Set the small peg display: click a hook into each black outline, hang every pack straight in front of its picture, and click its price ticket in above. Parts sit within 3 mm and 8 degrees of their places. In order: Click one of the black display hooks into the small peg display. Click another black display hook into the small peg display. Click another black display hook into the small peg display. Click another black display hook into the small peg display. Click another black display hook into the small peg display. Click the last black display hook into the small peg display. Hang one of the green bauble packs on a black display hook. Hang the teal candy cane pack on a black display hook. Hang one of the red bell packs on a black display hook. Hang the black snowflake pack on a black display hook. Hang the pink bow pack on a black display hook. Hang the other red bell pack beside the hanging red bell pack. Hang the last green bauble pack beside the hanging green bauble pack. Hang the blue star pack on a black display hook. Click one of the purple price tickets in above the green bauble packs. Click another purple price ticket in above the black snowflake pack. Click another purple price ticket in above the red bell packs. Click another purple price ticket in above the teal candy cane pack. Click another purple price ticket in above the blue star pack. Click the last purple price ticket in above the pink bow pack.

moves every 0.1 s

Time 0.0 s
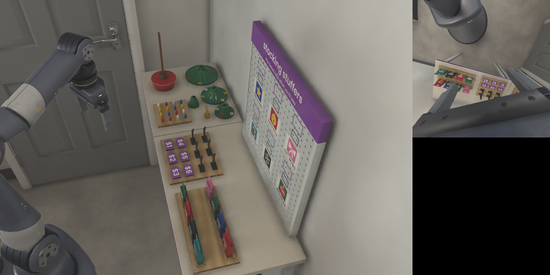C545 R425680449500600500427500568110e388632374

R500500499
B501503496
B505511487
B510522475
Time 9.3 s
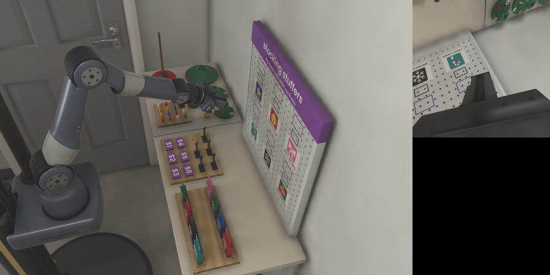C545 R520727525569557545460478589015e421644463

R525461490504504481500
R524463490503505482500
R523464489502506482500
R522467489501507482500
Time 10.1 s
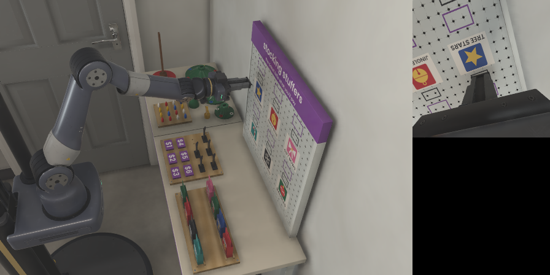C545 R541698518595508529471496596015e424646464

R514490498498507489500
R511494499499504493500
R507497500
R503499500
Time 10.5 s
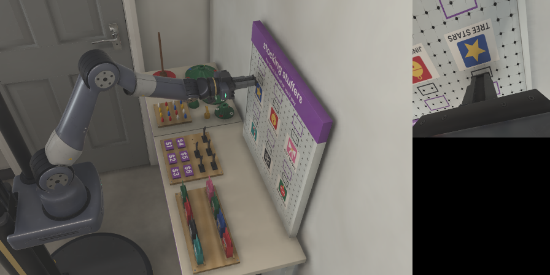C545 R546696518597500524476500597015e428650468

hold
hold
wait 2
R501499500
R503499500500501500500
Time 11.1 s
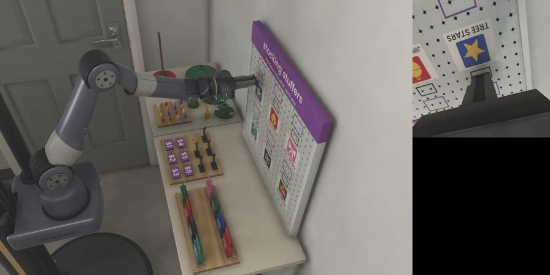C545 R546696518597500524476500597015e428650468

R505499500
R505499501
R506499501
R507499501
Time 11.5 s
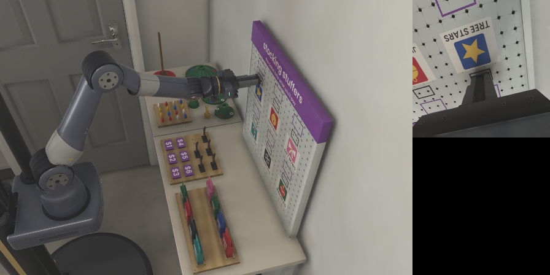C545 R549696519597500523477500597015e430651469

R511499501
R513499502
R514499502
R515499503
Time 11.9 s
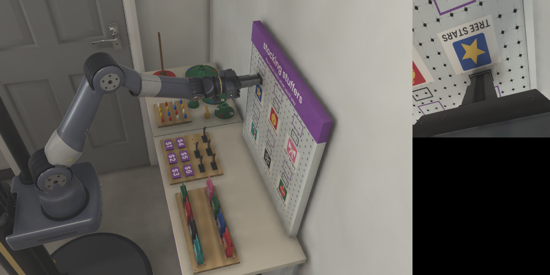C545 R550696519597500524476500597015e432653469

R510499501
R505499500
R500499499
R497499498
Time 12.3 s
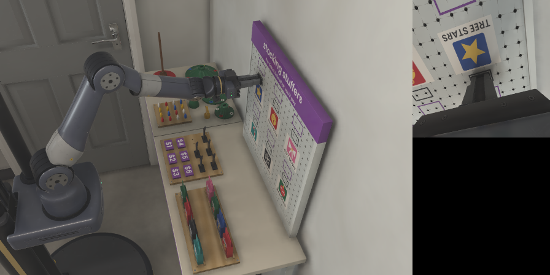C545 R550696519597500524476500597015e431652469

hold
hold
R498499498500500500529
hold
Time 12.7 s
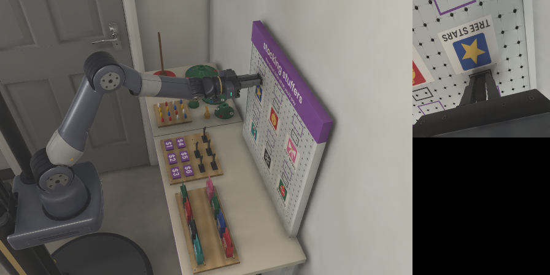C545 R550696519597500524476500597026e431652469

hold
hold
R500499499
hold
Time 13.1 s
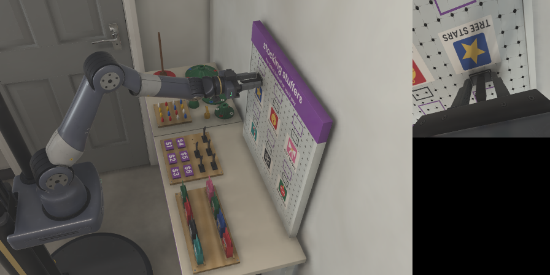C545 R550696519597500524476500597044e431652469

R498499498
R493500497500500502500
R486500496499500504500
R475500494498500508500
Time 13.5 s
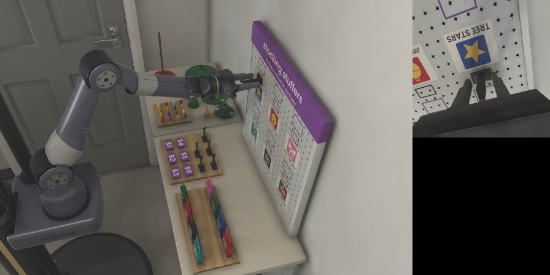C545 R546697518597505524476500597044e428650468

R467502492498499511500
R466504492500496513500
R471508495501493514500
R476514498502491515500
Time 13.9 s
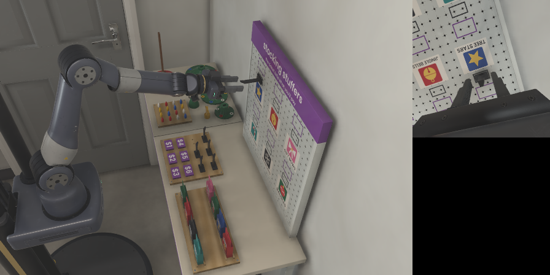C545 R533700516592524531469495595044e418642462

R479519500502491515500
R480525500502491516500
R479529500501492518500
R479533500499493518500
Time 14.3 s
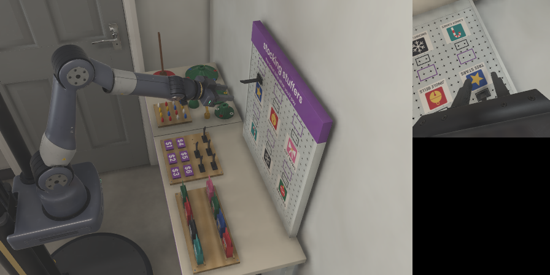C545 R524711517579545542460484590044e415640458

R479534501498494518500
R479536500497495518500
R478537499496496518500
R478538499496497519500
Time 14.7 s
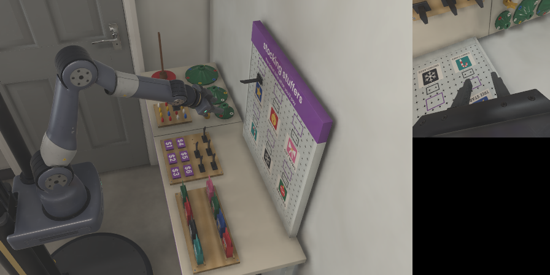C545 R514728517560566545459477589044e416641458

R479537499495497519500
R480536499494498518500
R479536499493499517500
R479536499492499517500
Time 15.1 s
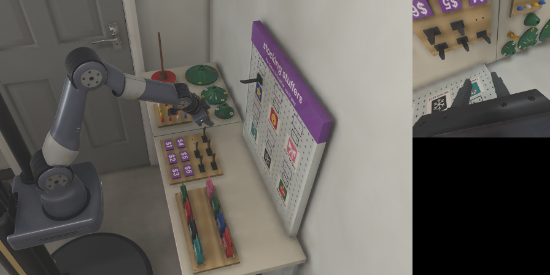C545 R505744517539584539464475590044e422644461

R481534499491499517500
R483533498490500516500
R483532498489501515500
R485528498488501514500
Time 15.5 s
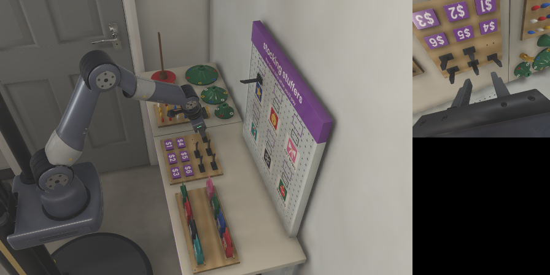C545 R498758517518595524470482593044e429650467

R486526497487502514500
R489523496486503512500
R492518495486503509500
R495511496490502506500
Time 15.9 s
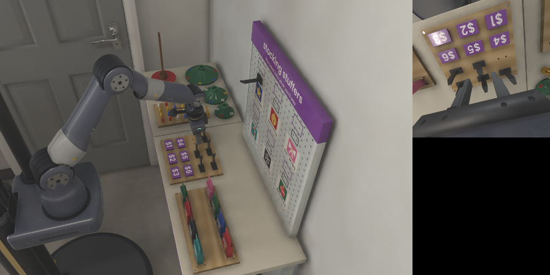C545 R494768515502600504475497597044e435658475

R497505498494502503500
R499501498497501501500
hold
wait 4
R499500500
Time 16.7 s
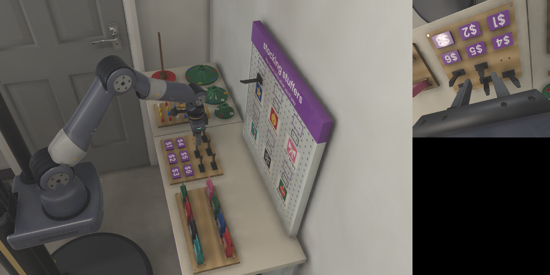C545 R494768515501600500476500597044e436660477

hold
hold
hold
R499506499500500501482
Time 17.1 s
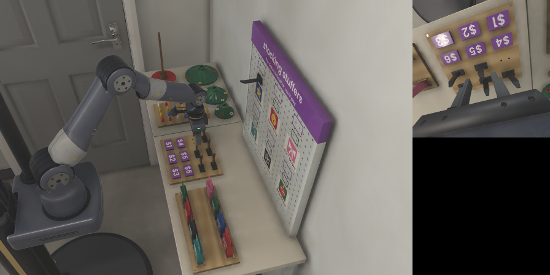C545 R494769515500600500476500597044e436661477

R499515499
R500527499
R500536499
R499535499
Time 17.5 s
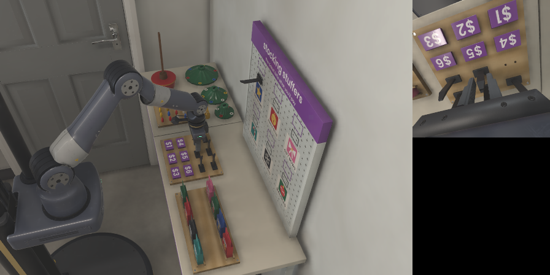C545 R494782515499600500476500597026e440666480

R499530499
R499518499
R499509499
R499503499
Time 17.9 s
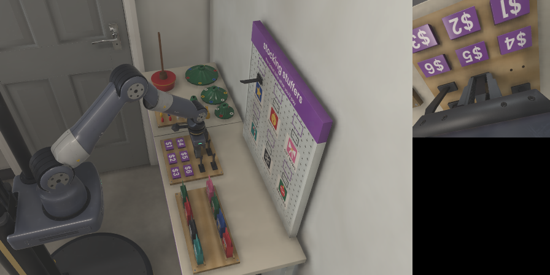C545 R494789515500600500476500597026e443671482

hold
hold
R500500499500500500474
hold
R499500499
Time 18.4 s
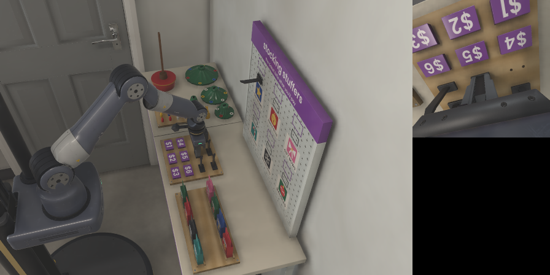C545 R494789515500600500476500597016e443671482

hold
hold
R499497499
R499492499
R501485499501499499500
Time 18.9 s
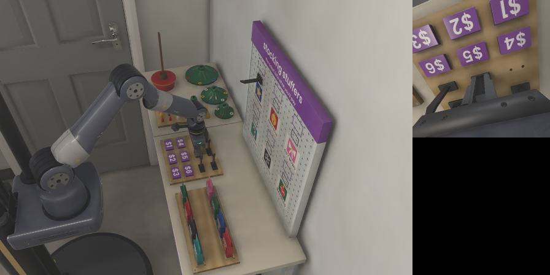C545 R494789515500600500476500597015e443671482

R502480499502499497500
R504475498504499494500
R507472496505499492500
R512470493507499489500
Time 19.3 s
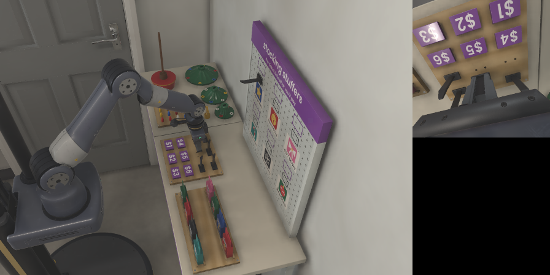C545 R496778515508600505475497597015e439663477

R516468491509499485500
R519465489509500483500
R523462486509501483500
R525461484508501483500
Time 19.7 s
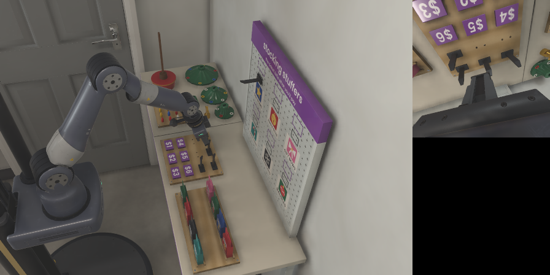C545 R504763510531594518473491596015e431652468

R526460482508502482500
R527459482507502482500
R529457480506502481500
R528458480506503482500
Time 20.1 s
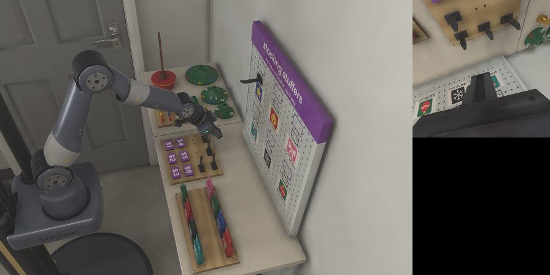C545 R517746502555579526472488595015e425645460

R528457480505503482500
R529456479505503481500
R529457480504503481500
R529458480504504481500
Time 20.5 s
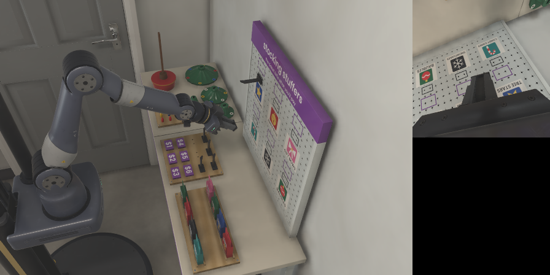C545 R529727494575559528473488596015e421642454

R529459480503503481500
R528460480503503480500
R527462481502503480500
R525465483501503481500
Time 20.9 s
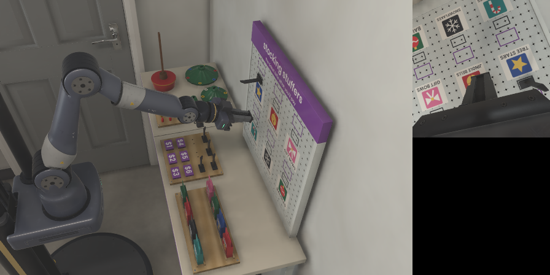C545 R540712487589537527474491596015e422642451

R524468486501502481500
R522474489501502482500
R519480492501502484500
R515486496500501487500
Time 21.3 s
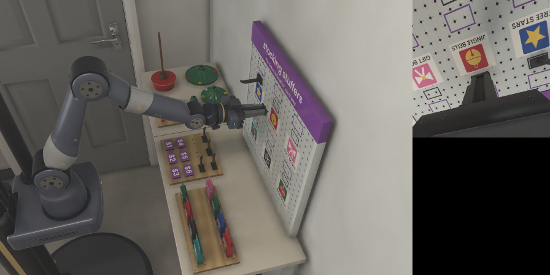C545 R551699482597509524476498597015e427645451

R512491498500501491500
R508496499500501495500
R505497500
hold
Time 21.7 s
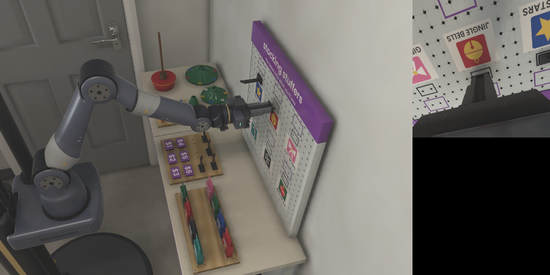C545 R556696481597500523477500597015e431648452

hold
hold
R501500500500499499500
R504500501
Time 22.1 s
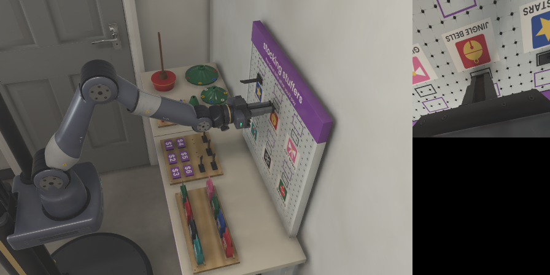C545 R556697482597500524476500597015e432648452

R507500501
R508499502
R510499502
R513499503
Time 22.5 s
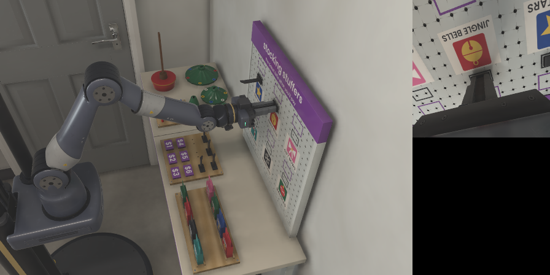C545 R559696482597500524476500597015e434650452

R514500503500500500500
R515500503
R511500502
R505500501
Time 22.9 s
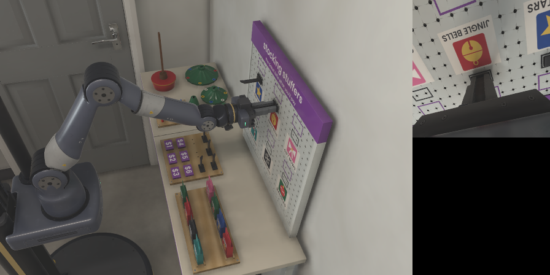C545 R559696482597500524476500597015e435650452

R501500500
R498500499
R497500499
hold
hold
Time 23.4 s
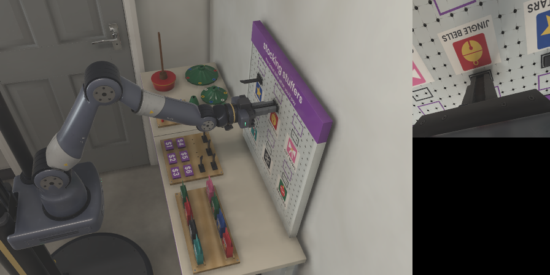C545 R559696482597500524476500597015e434649452

R498500499500500500529
hold
R498500499
hold
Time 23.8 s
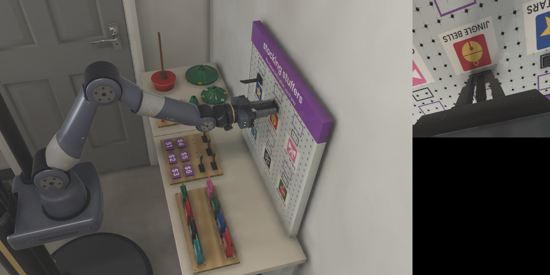C545 R559697482597500524476500597037e434649452

hold
hold
R496499499500500501500
R490499497499500503500
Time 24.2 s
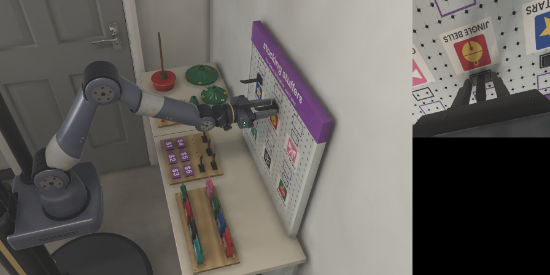C545 R558697482597501524476500597044e433649452

R481500495498500506500
R471501492498500510500
R466504492498500513500
R467509493498500515500
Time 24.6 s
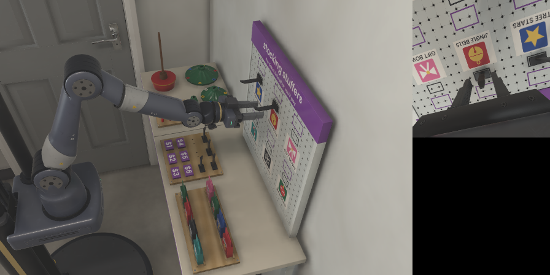C545 R546698479596518524476499597044e423642450

R470515497498500517500
R475521502498499518500
R477527506498499519500
R477531507497499519500
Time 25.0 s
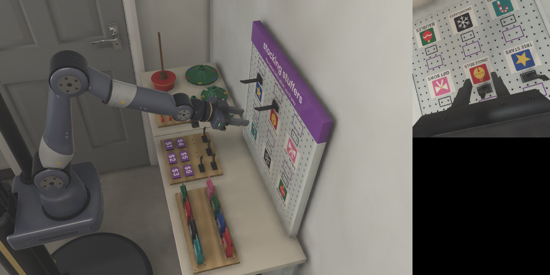C545 R535709481587543524476496597044e415639448

R475534509497498519500
R474537510497498519500
R474538511497498519500
R475538512496498518500
